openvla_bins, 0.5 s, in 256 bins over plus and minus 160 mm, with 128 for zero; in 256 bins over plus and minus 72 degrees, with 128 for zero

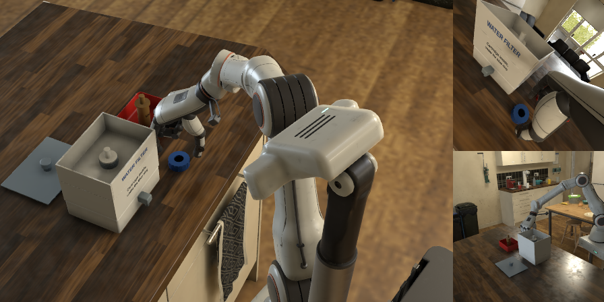R -128 -5 1717, 0 70 71, -98 -12 12, 53, tips 21 15 177, 21 117 178, 9 62 106, -14 57 94, -30 55 85. Base. Camera 1279, 0 -70 -71

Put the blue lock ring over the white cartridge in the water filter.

128 147 146 128 128 128 78 128 129 128 128 125 128 128 128 128 128 128 128 128 128 128 128 128 128
